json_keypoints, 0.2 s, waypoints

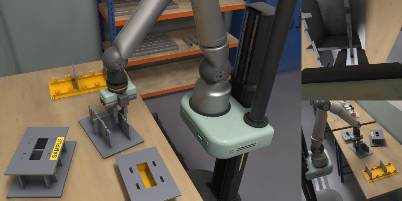R 415 28 60, 0 0 -100, -98 -19 0, 22. Base. Camera 596 795 696, -29 -76 -59, -93 36 0
{"arm": {"points": [414.9, 27.9, 180.4, 435.4, 32.1, 60.3, 394.2, 24.0, 60.4]}, "base": [0.0, 0.0, 0.000]}

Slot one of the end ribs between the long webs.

{"arm": {"points": [414.9, 27.9, 195.4, 435.4, 32.1, 75.3, 394.2, 24.0, 75.4]}, "base": [0.0, 0.1, 0.000]}
